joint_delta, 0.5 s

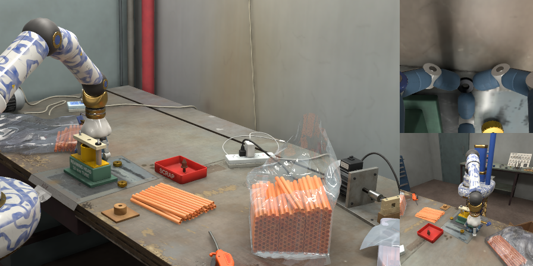R joints -28 58 3 72 -4 51 62, 557 290 -1, 0 0 -100, 87 -49 0, 16, tips 0 -16 132, 14 8 132, -14 8 132. Torso joints 479. Base. Camera -387 -1312 718, 61 72 -32, 77 -64 2

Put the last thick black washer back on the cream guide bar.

R500499500502500500499484t500513492i482490487m518490487 B500500500
